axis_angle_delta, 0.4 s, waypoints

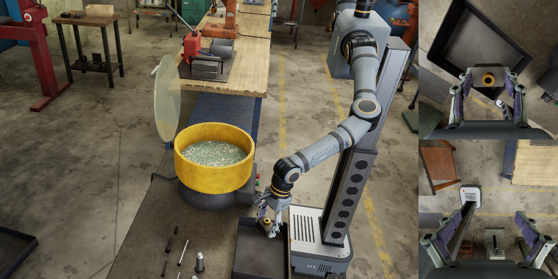R 402 -336 554, 0 0 -100, 0 -100 0, 106. L 353 716 119, 15 12 -98, 61 -79 0, 59. Camera 437 1522 997, 12 -82 -56, -99 -17 3

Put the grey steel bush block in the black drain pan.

right position: -0.1 0.0 0.0; rotation: 0.51 -0.86 0.10 0.1
left position: -0.1 0.1 -3.2; rotation: -0.45 0.03 -0.89 1.0; gripper: 5.0
